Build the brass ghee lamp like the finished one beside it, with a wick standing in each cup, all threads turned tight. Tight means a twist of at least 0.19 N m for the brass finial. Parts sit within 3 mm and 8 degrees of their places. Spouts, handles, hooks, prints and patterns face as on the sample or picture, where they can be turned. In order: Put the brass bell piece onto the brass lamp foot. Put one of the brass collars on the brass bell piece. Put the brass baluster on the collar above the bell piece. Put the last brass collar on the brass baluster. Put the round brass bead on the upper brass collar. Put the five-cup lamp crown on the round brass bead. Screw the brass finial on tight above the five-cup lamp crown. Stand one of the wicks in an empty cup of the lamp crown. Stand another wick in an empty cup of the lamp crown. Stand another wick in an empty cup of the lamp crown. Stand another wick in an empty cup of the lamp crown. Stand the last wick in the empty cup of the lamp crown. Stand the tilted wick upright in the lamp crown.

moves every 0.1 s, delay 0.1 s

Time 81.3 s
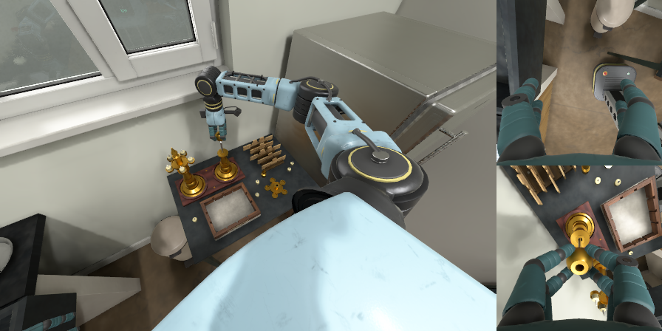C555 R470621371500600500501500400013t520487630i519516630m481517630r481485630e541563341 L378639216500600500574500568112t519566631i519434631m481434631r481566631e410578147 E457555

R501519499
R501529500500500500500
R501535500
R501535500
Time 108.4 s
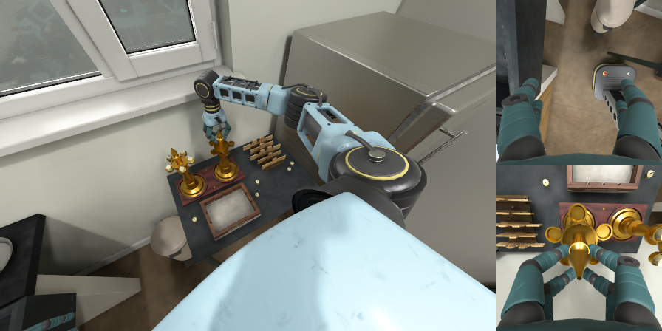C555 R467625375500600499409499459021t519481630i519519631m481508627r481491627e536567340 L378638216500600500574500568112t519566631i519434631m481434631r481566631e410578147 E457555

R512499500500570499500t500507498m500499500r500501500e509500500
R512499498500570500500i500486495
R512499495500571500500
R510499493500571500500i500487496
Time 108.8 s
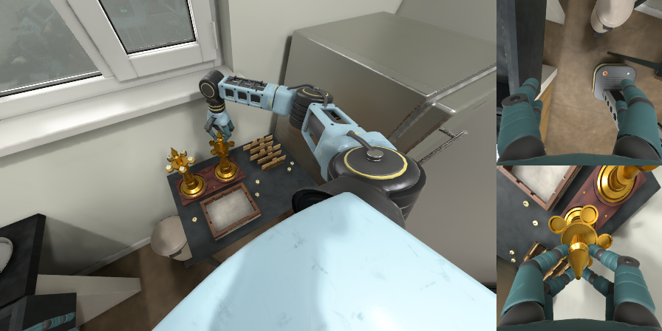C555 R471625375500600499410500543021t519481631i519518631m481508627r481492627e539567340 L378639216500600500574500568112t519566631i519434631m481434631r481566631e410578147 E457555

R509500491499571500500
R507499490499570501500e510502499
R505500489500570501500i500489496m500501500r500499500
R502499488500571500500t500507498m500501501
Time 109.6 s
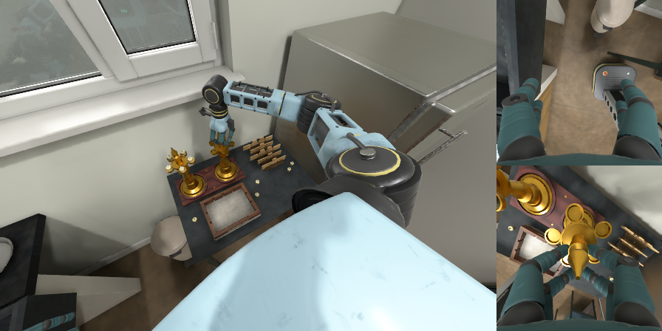C555 R473625368499600500557501582021t519481631i519518631m481509628r481491628e545571339 L378639216500600500574500568112t519566631i519434631m481434631r481566631e410578147 E457555

R491500493500569500500t500506498r500499500
R492499495500560500500m500501500
R494500498500545500500t500504499i500493498
R498499499500515500500t500501500i500498499
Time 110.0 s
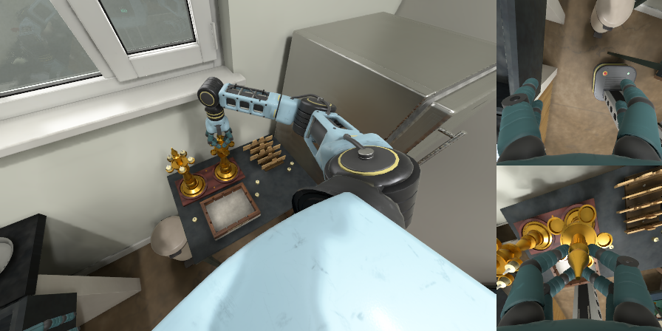C555 R470626366499600501599501517021t519481631i519518631m481510628r481490628e543573339 L378639216500600500574500568112t519566631i519434631m481434631r481566631e410578147 E457555

R503499500500486500500t500499500i500501500
R508499501500458500500t500497500i500503500m500503500r500497500
R510500504500442500500t500495500i500504500m500505501r500495501
R510500506500433501500t500492500i500508500m500513502r500487502e508493502
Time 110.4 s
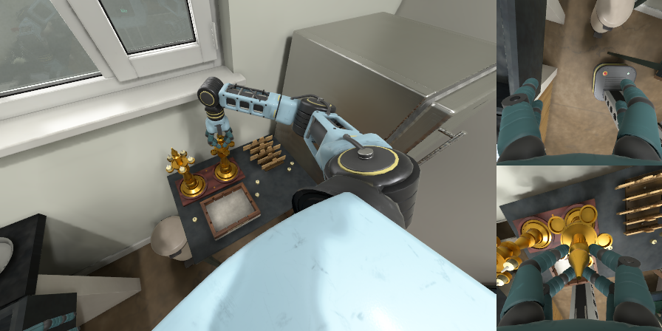C555 R471626366500600501596500528025t519479631i519520631m481511628r481489628e543573339 L378639216500600500574500568112t519566631i519434631m481434631r481566631e410578147 E457555

R509500508500430501500t500494500i500506499m500513502r500487502e506491503
R507499509500429500500t500498500i500504500m500511502
R505499510500429500500r500494501
R503499510500429500500m500504501
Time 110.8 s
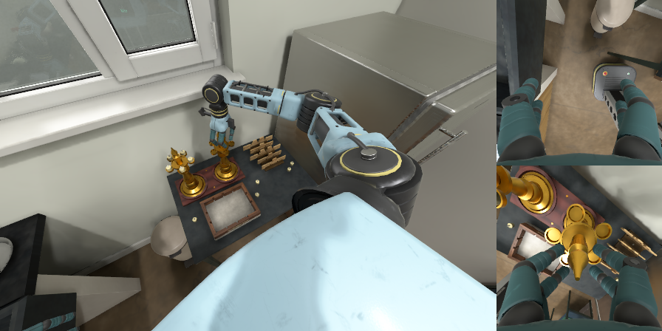C555 R474625369499600500534501594038t519472631i519527631m481524630r481476630e545570339 L378638216500600500574500568112t519566631i519434631m481434631r481566631e410578147 E457555

R500500511500429501500r500498501
R497500510500429501500
R495500509501429500500e488494502
R493499508501429500500r500499500
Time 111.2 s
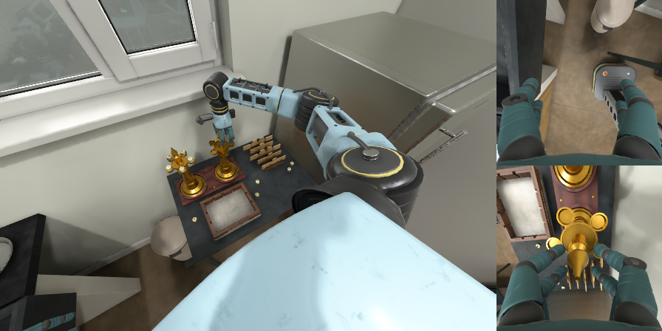C555 R473626373499600499450501586038t519473631i519528631m481527631r481473631e543569340 L378638216500600500574500568112t519566631i519434631m481434631r481566631e410578147 E457555

R492499506501430500500
R491499504500430501500
R490499501500429500500
R489499499500429500500
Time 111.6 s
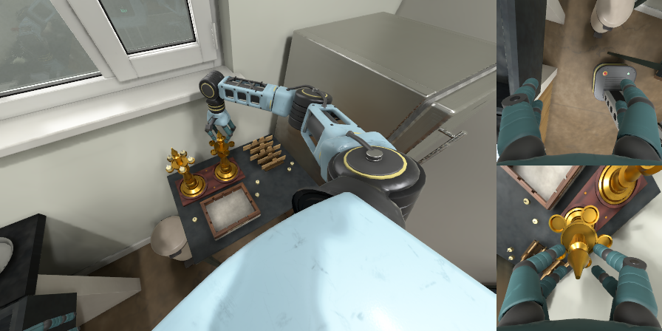C555 R470626376500600499402500518038t519473631i519528631m481527631r481473631e539568340 L378639216500600500574500568112t519566631i519434631m481434631r481566631e410578147 E457555

R490499496501429500500e489495501
R491499494501429501500
R493499492500429501500
R494499490500429500500
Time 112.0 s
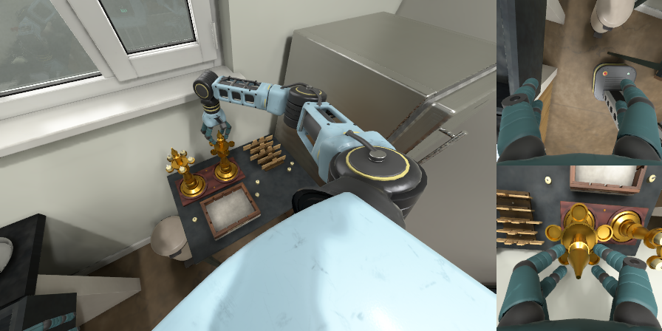C555 R466625374500600499423500436038t519473631i519528631m481527631r481473631e535566340 L378639216500600500574500568112t519566631i519434631m481434631r481566631e410578147 E457555

R496500489500430500500
R498500488501430500500
R501500488500430500500e504496501
R503499488500429500500e507495501
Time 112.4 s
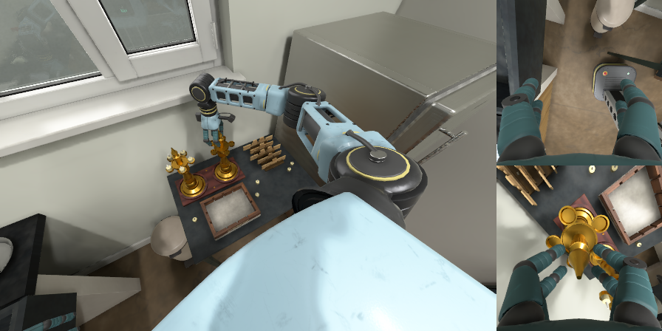C555 R465626371501600500499500400038t519473631i519528631m481527631r481473631e535566341 L378639216500600500574500568112t519566631i519434631m481434631r481566631e410578147 E457555

R506499490500431501500t500505500i500494500m500495500r500505500e508495502
R507499492500440501500
R507500494500453500500t500505500i500494500m500495500r500505500
R504499496500471500500t500505500i500494500m500495500r500505500
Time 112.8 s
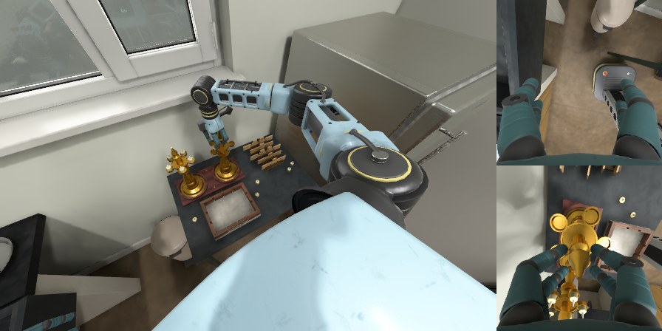C555 R466625368500600501565500424031t519477631i519524631m481524631r481476631e538564341 L378639216500600500574500568112t519566631i519434631m481434631r481566631e410578147 E457555

Rt500505500m500495500r500505500
Rt500501500i500497499m500498500r500502500
R501500500t500503499i500492497m500495498r500505498
Rt500506497i500487495m500491496r500510496
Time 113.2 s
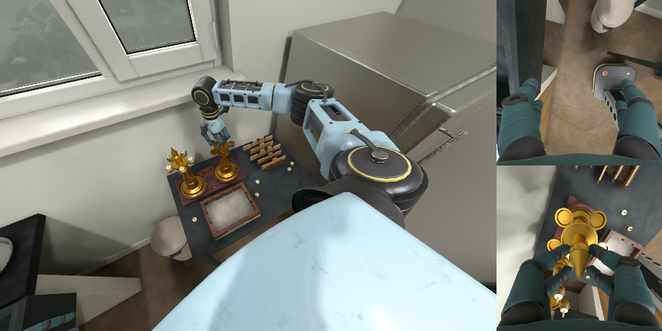C555 R467625367500600501582500443024t519480631i519520632m481519631r481481631e539564341 L378639216500600500574500568112t519566631i519434631m481434631r481566631e410578147 E457555

R501500500500502500500t500507497i500486495m500489496r500511496
R499499501500513500500t500508497i500485495m500491497r500509497
R498499503500528500500t500508498
R496499505500546500500r500502500
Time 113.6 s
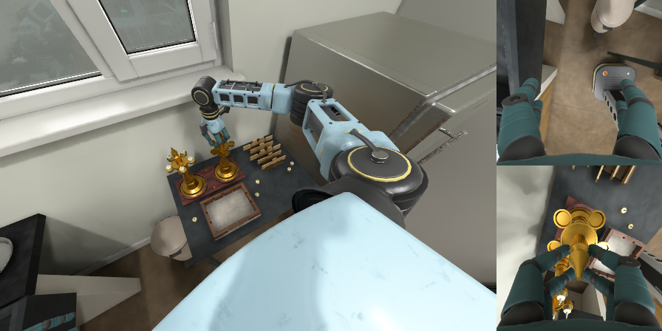C555 R466625367500600500577500436021t519482630i519519631m481508627r481491627e539564341 L378639216500600500574500568112t519566631i519434631m481434631r481566631e410578147 E457555

R496499508500559500500m500499500
R497499510500567500500e490501499
R499499511501570500500t500507498i500487496m500500501e492501499
R501499511501570500500e492500500
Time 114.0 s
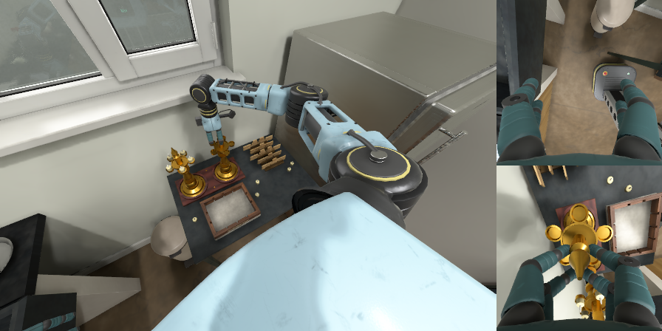C555 R465626370500600500516500401021t519482630i519519631m481507627r481492627e536566341 L378639216500600500574500568112t519566631i519434631m481434631r481566631e410578147 E457555

R504499510500570500500t500506498i500487496m500501500r500499500e495501500
R506499510500571500500i500489497m500502501r500498501
R508500509500571500500t500505499m500503501r500497501
R510499507501571500500i500490497
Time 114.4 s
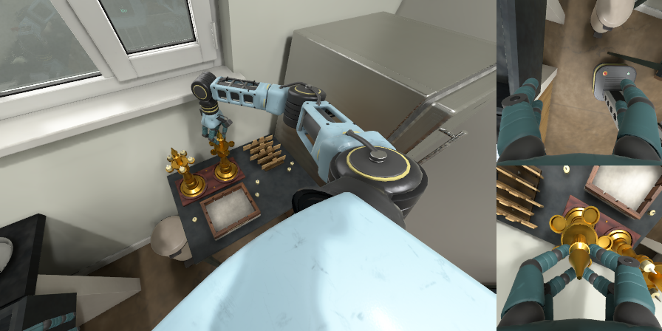C555 R466626374501600500435500424021t519482630i519519631m481509628r481491628e535566341 L378639216500600500574500568112t519566631i519434631m481434631r481566631e410578147 E457555

R511500504500571500500
R512500502500571500500r500498500
R512500500500570500500t500505498i500491497m500502500e510501500
R512500498500570500500i500492497
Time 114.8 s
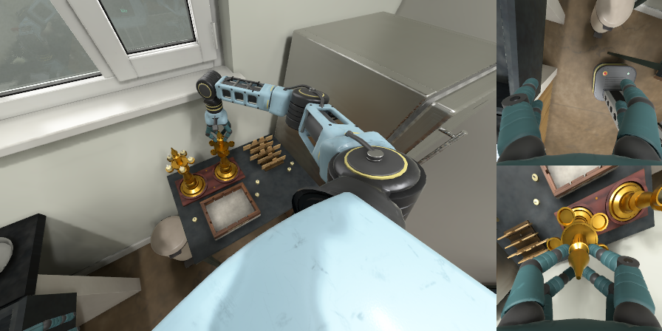C555 R469626375500600499400500500021t519481631i519519631m481510628r481489628e537568340 L378639216500600500574500568112t519566631i519434631m481434631r481566631e410578147 E457555

R511499495500571500500i500491497m500501500
R510499493500571500500t500508498i500488496m500497499r500503499
R509500491500571500500i500487496m500495499r500504499
R507499490500571500500t500509497i500486495m500495498r500505498e508503499
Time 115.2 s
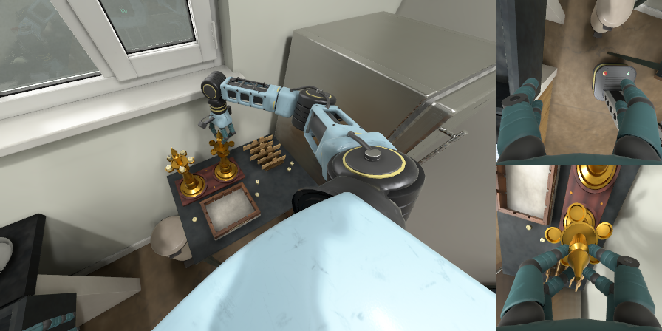C555 R473625374500600500435500576021t519481631i519518631m481511628r481489628e541568340 L378638216500600500574500568112t519566631i519434631m481434631r481566631e410578147 E457555

R504500488500571500500r500503499e507502499
R502499488500571500500i500488496m500499500r500501500
R499500488500571500500t500508498m500501501r500499501
R497500489500571500500t500507498i500489496
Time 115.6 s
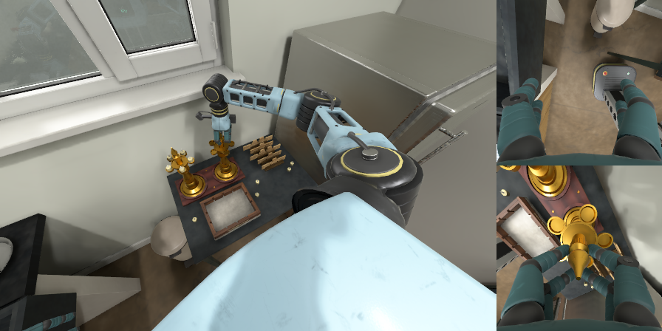C555 R474625370500600500517500599021t519481631i519518631m481507627r481492627e544569340 L378638216500600500574500568112t519566631i519434631m481434631r481566631e410578147 E457555

R494499490500571500500i500490497m500502501r500498501
R493500491500571501500t500506498i500491497m500502501r500498501
R491500494500569501500m500503501r500497501e492505499
R492500496500560500500t500505499e491503499
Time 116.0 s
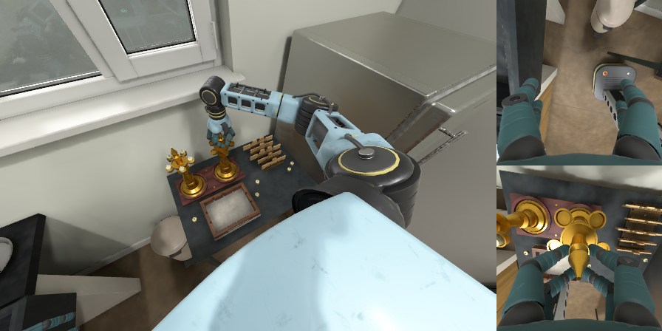C555 R472626367499600500586500551021t518481631i519519631m481509628r481490628e544572339 L378638216500600500574500568112t519566631i519434631m481434631r481566631e410578147 E457555

R494499498500545500500t500504499i500494498
R498499499500516500500t500501500i500498500m500499500r500501500
R503500500500486500500t500499500i500501500m500500499r500500499
R508500501500458500500t500497500i500503500m500502500r500498500
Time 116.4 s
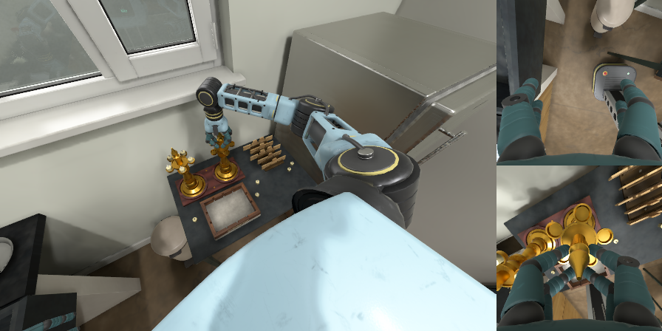C555 R470626366500600500600500507022t518481631i519519631m481511629r481489629e542573339 L378639216500600500574500568112t519566631i519434631m481434631r481566631e410578147 E457555

R510500503500441500500t500495500i500504500m500505500r500495500
R510499506500433500500t500492500i500507499m500513502r500488502
R509499508500430500500t500495500m500513502r500488502e504491503
R508499509500430500500m500511502r500490502
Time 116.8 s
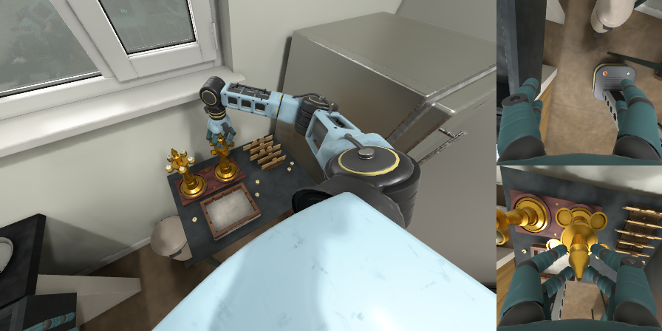C555 R473626368500600500570500571035t518474631i519525631m481518629r481482629e544572339 L378639216500600500574500568112t519566631i519434631m481434631r481566631e410578147 E457555

R506500510500429500500i500501500r500494501
R503500510500429500500m500504501r500496501
R500499511500429500500
R497499510500429500500
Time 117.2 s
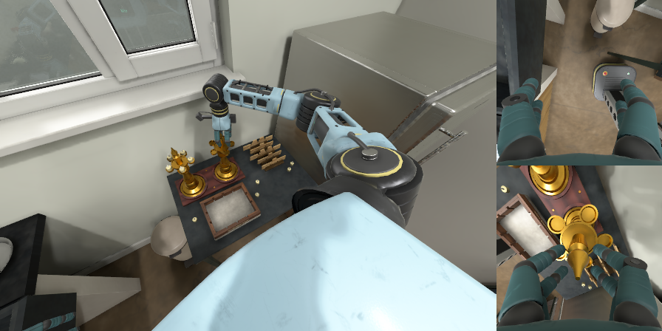C555 R474626371500600500491500600038t518473631i519527631m481526631r481474631e544570340 L378638216500600500574500568112t519566631i519434631m481434631r481566631e410578147 E457555

R495499509500429500500
R493499508500429500500e487494502
R492500506500429500500e486493502
R490500504500429500500
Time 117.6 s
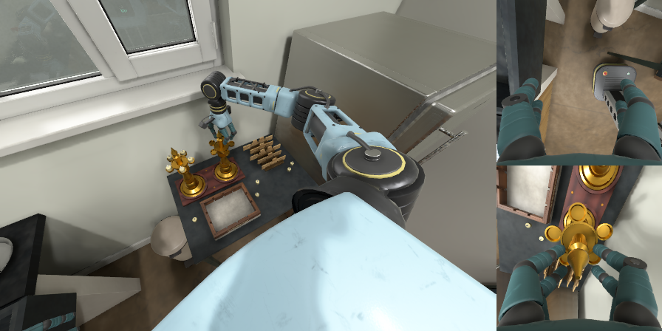C555 R472626375500600499418501557038t518473631i519527631m481527631r481473631e541568340 L378639216500600500574500568112t519566631i519434631m481434631r481566631e410578147 E457555

R490500501500430500500
R490499499500430500500
R491499497500430500500
R491499494500429500500
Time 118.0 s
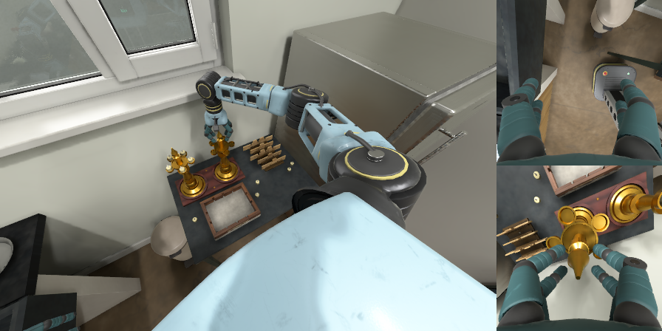C555 R469626375501600499401501485038t518473631i519527631m481527631r481473631e537567340 L378639216500600500574500568112t519566631i519434631m481434631r481566631e410578147 E457555

R492499492500429500500
R494499490500429500500e496495501
R496500489500429500500e499495501
R498499488500429501500e503497501
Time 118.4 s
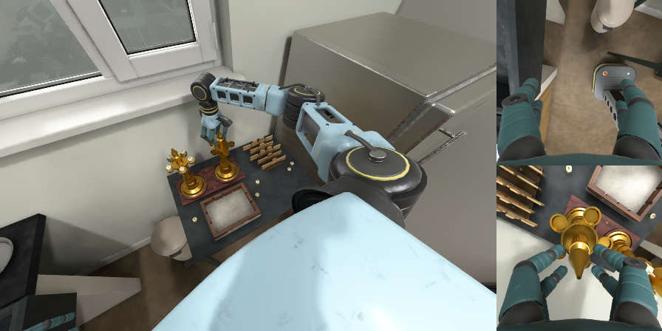C555 R465626373501600500457501410038t518473631i519527631m481527631r481473631e534567340 L378639216500600500574500568112t519566631i519434631m481434631r481566631e410578147 E457555

R501499488500430501500e504496502
R503499489500430500500
R506500490500431500500t500505500i500495500m500495500r500505500
R506500491500440500500
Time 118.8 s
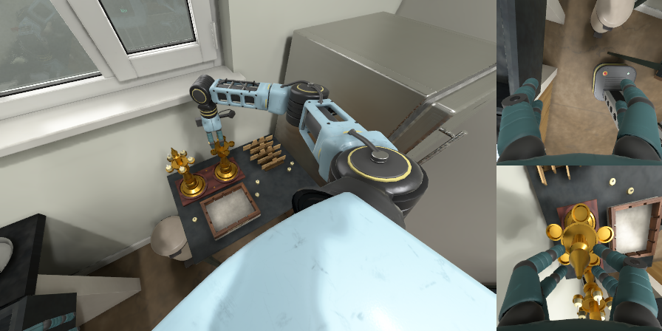C555 R465626369500600501541501409038t518473631i519527631m481527631r481473631e536565341 L378639216500600500574500568112t519566631i519434631m481434631r481566631e410578147 E457555

R506500494500453500500t500505500i500495500m500495500r500505500
R505499496500471500500t500505500i500495500m500495500r500505500
Rt500505500i500495500m500495500r500505500
Rt500502499i500496499m500496499r500504499
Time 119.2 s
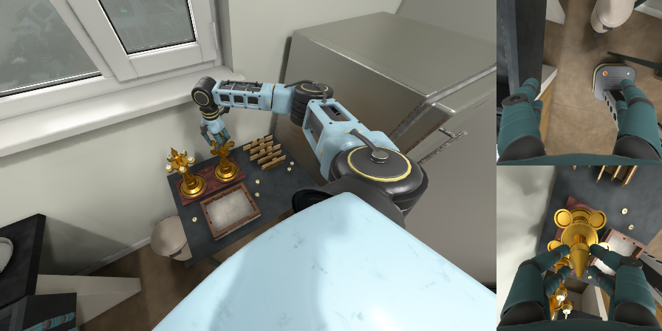C555 R467626367500600501582501442025t518480631i519521631m481521631r481480631e539564341 L378639216500600500574500568112t519566631i519434631m481434631r481566631e410578147 E457555

R501500500t500504498i500492497m500492497r500507497
Rt500507497i500488496m500489496r500511496
R501499500500502500500i500488496
R499499501500511500500t500508498i500487496m500493498r500507498
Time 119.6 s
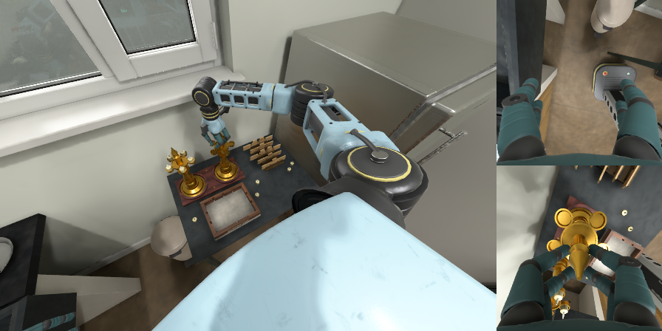C555 R467626367500600501582500443022t518481630i519519631m481512628r481488628e539564341 L378639216500600500574500568112t519566631i519434631m481434631r481566631e410578147 E457555

R498499502500523500500
R496499504500538500500i500487496
R496500506500550500500
R496500507500556500500e489499500
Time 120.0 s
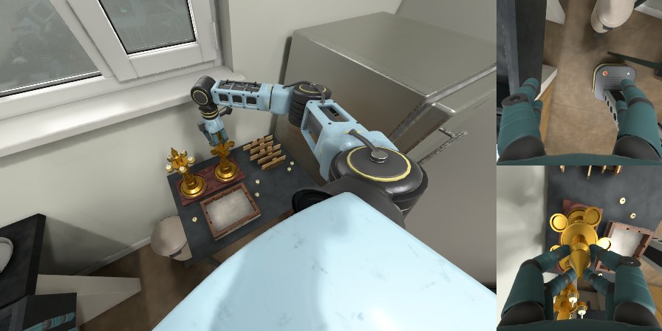C555 R466626368500600500560500420021t518482630i519520631m481507627r481493627e538565341 L378639216500600500574500568112t519566631i519434631m481434631r481566631e410578147 E457555

R498499508500558500500t500506498i500488496r500500501e490500500
R499499509500559500500m500501500e493501499
R501500509500558500500r500499500e494503499
R502499507501550500500t500506499i500489497r500499500
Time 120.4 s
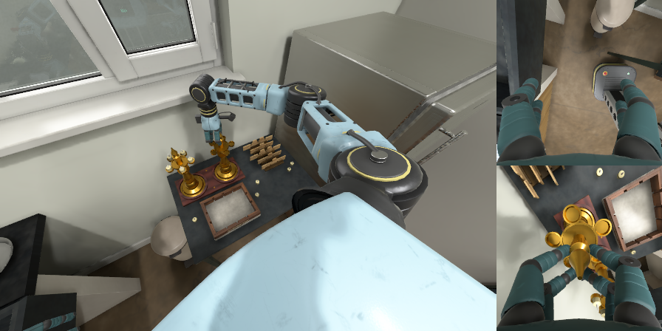C555 R465626371501600500493500400021t518482630i519520631m481508627r481492628e535565341 L378639216500600500574500568112t519566631i519434631m481434631r481566631e410578147 E457555

R502499505501539500500t500505499i500490497m500501501
R502499503500524500500i500489497
Ri500490497r500499500
Ri500491497m500501500
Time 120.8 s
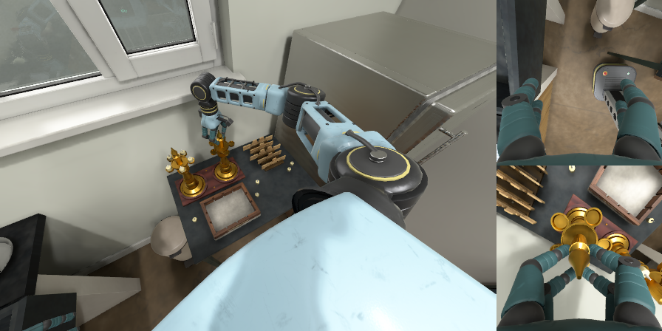C555 R465626373501600500451500413022t518481631i519519631m481509628r481491628e534566341 L378639216500600500574500568112t519566631i519434631m481434631r481566631e410578147 E457555

Rt500505499i500492498m500502501r500498501
Rr500498501
Rt500507498i500489497m500499500r500501500
Rt500514495i500479491m500488494r500511495
Rt500520491i500469484m500478487r500521488
Rm500482489
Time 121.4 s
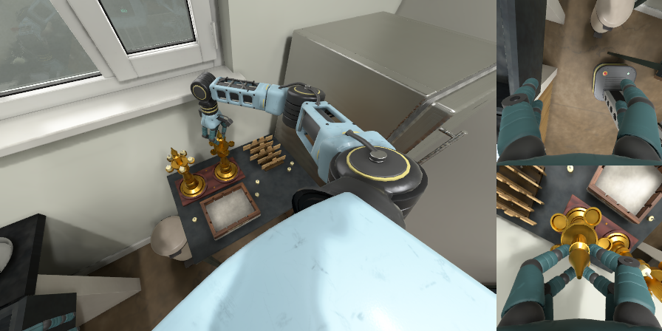C555 R465626373501600500450500413021t518482631i519519631m481507628r481492628e534566341 L378639216500600500574500568112t519566631i519434631m481434631r481566631e410578147 E457555

R500500500500502500500t500520492m500484491r500517491
R501499500500508500500i500470485r500516491
R502499501500516500500
R503500503500526500500
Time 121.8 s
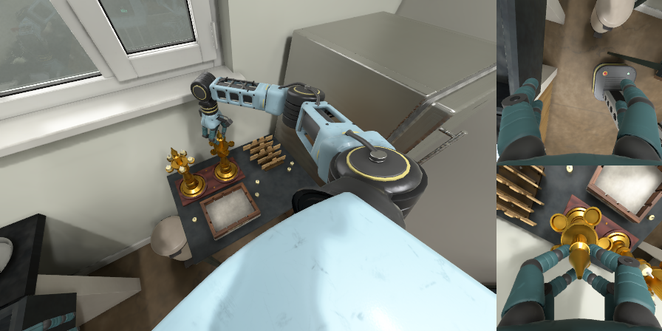C555 R465626373501600499448500415020t518483630i519518631m481505627r481495627e534566341 L378638216500600500574500568112t519566631i519434631m481434631r481566631e410578147 E457555

R504500503500533500500t500519492i500471486m500485492r500515492
R505499503501538500500
R506499503500540500500m500486492r500514492
R506500503500540500500t500518493i500472487
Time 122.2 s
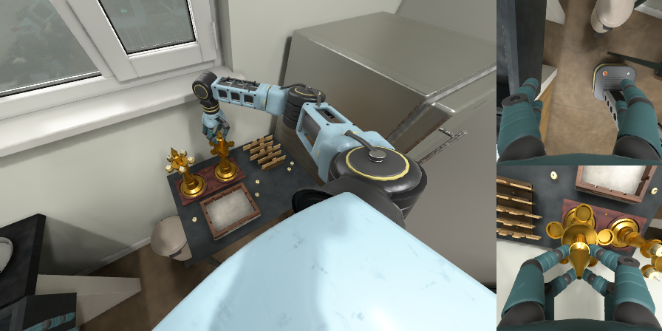C555 R466626375501600499421500439020t518482630i519518631m481505627r481495627e535567340 L378638216500600500574500568112t519566631i519434631m481434631r481566631e410578147 E457555

R507500502500540500500r500514493e505499500
R507499501500540500500
R507499500500540500500
R506500500500534500500
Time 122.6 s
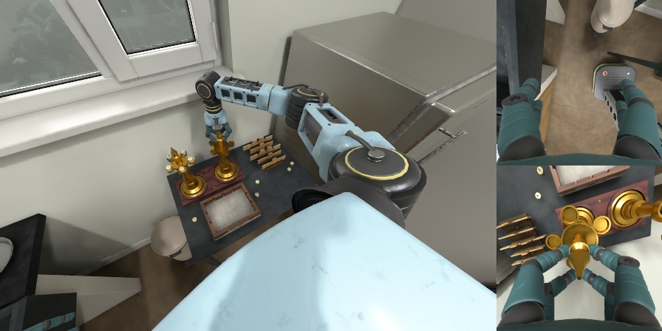C555 R469626376500600499401500483020t518482631i519518631m481505627r481495627e536567341 L378639216500600500574500568112t519566631i519434631m481434631r481566631e410578147 E457555

R505500499500527500500t500518493i500474488m500487493r500513493
R503500499500516500500
R502499499500508500500t500517493r500512493
R501499500i500475489m500488494
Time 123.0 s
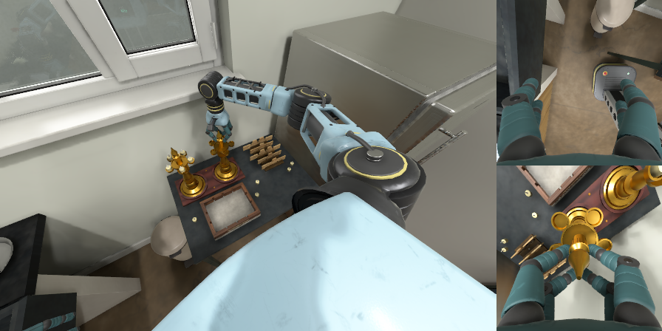C555 R470626375500600499402500518020t518482631i519518631m481505627r481495627e538568340 L377639216500600500574500568112t519566631i519434631m481434631r481566631e410578147 E457555

hold
hold
R502500499500507500500
R503500499500516500500
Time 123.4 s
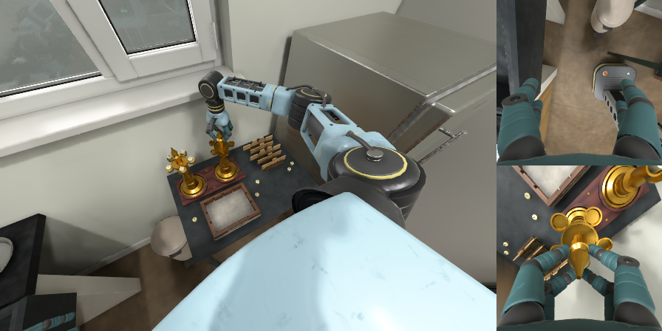C555 R470626375500600499402500520020t518482631i519518631m481506627r481495627e538568340 L378639216500600500574500568112t519566631i519434631m481434631r481566631e410578147 E457555

R505500498500527500500
R506500497500534500500
R506500496500538500500
R506500496500539500500e507499500
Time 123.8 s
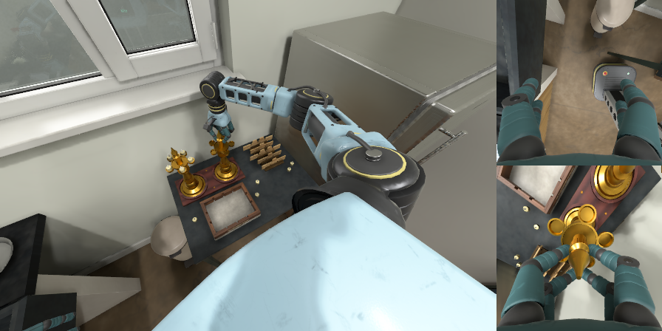C555 R472626375500600499411500546020t518482631i519518631m481506627r481495627e540568340 L378639216500600500574500568112t519566631i519434631m481434631r481566631e410578147 E457555

R505500495500540500500
R505499495500540500500
R504500494500540500500
R503500494500539500500
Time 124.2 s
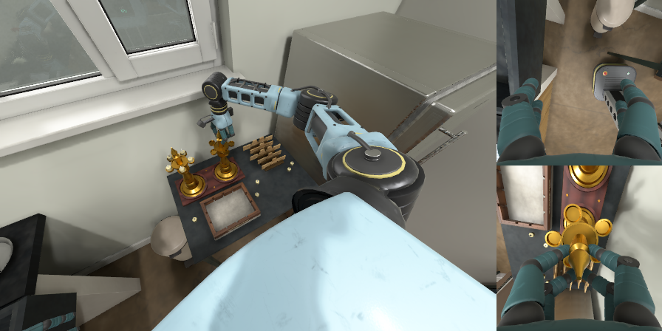C555 R473626373500600499443500582020t518482631i519518631m481506627r481495627e542568340 L378638217500600500574500568112t519566631i519434631m481434631r481566631e410578147 E457555

R503500494500534500500
R502500496500526500500
R501500497500516500500
hold
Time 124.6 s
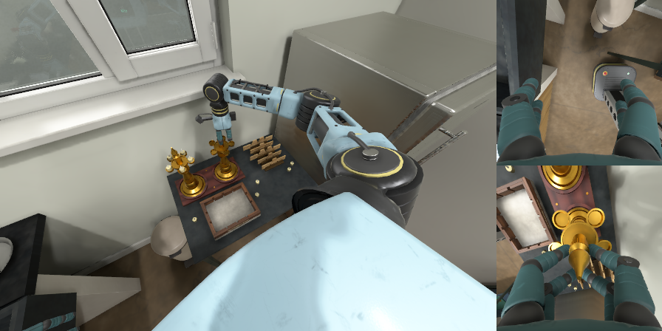C555 R474626372499600500482500598020t518482631i519518631m481506627r481495627e544569340 L378638217500600500574500568112t519566631i519434631m481434631r481566631e410578147 E457555

hold
hold
hold
R501500499500508500500
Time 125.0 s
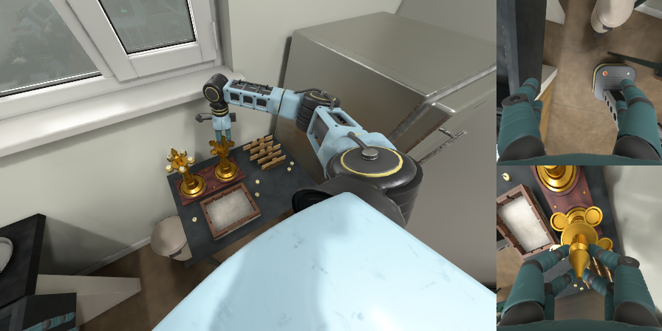C555 R474626371499600500488500599020t518482631i519518631m481506627r481495627e544570340 L378638217500600500574500568112t519566631i519434631m481434631r481566631e410578147 E457555

R501500497500516500500
R501500495500526500500
R500500494500533500500
R500500494500538500500
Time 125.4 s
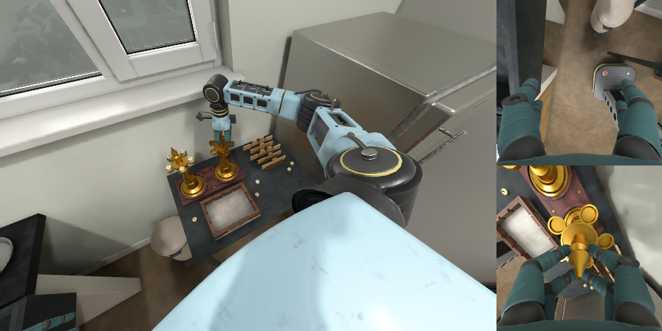C555 R474626370499600500509500600020t518482631i519518631m481506627r481495627e545570340 L378638217500600500574500568112t519566631i519434631m481434631r481566631e410578147 E457555

R499500493500540500500e500500500
R498500494500540500500
R497500494500540500500
R497500495500540500500
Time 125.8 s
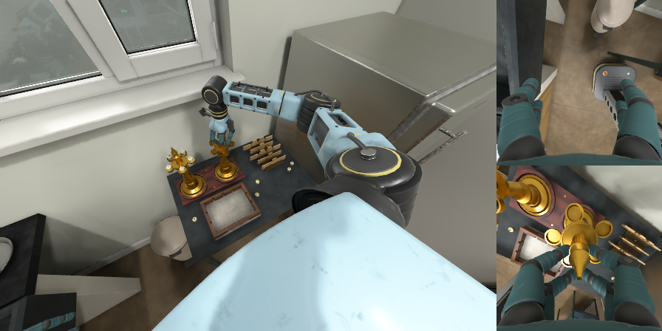C555 R473626368499600500555500584020t518482631i519518631m481506627r481495627e545570339 L378638217500600500574500568112t519566631i519434631m481434631r481566631e410578147 E457555

R497500495500539500500
R497500496500533500500
R498500497500526501500
R499500498500516501500
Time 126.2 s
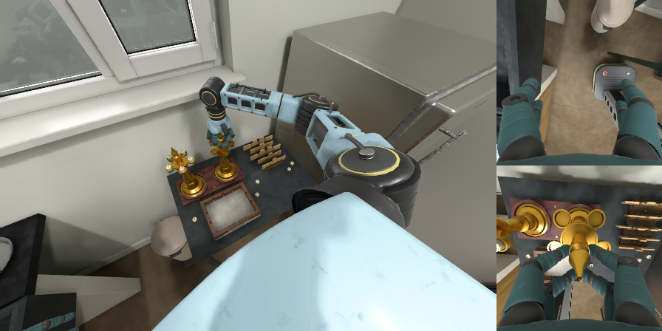C555 R472626367500600501586500552020t518482630i519518631m481506627r481495627e544572339 L378638216500600500574500568112t519566631i519434631m481434631r481566631e410578147 E457555

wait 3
R501500500500500500500
hold
Rt500508497i500486495m500494497r500506497
Rt500501500i500501500m500499500r500499500
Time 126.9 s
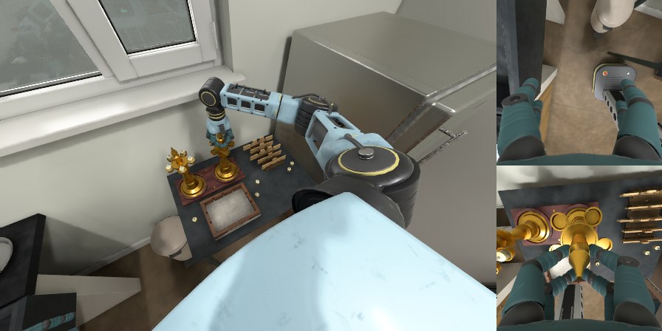C555 R471626367499600501590500543020t518482631i519519631m481506627r481494627e544573339 L378638216500600500574500568112t519566631i519434631m481434631r481566631e410578147 E457555

Rt500498500i500502500m500502500r500498500
Rt500496500i500504500m500504500r500496500
Rt500491500i500509500m500514502r500487502
Rt500490500m500516503r500485503
R501499499t500496500i500504500m500514503r500486503
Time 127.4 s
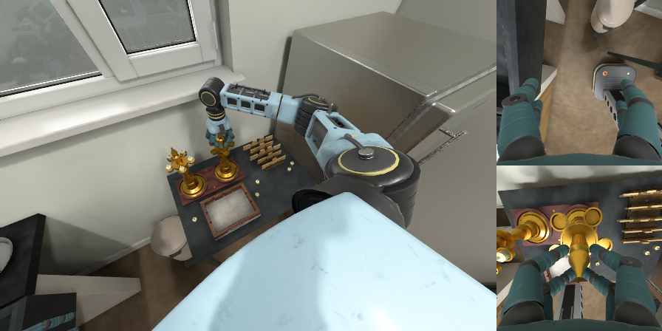C555 R471626367499600501590500543030t518477631i519523631m481511628r481489628e544573339 L378638216500600500574500568112t519566631i519434631m481434631r481566631e410578147 E457555

Rm500509502r500491502
R502499500500493500500m500506501r500494501
R504499501500480500500
R506499503500464500500
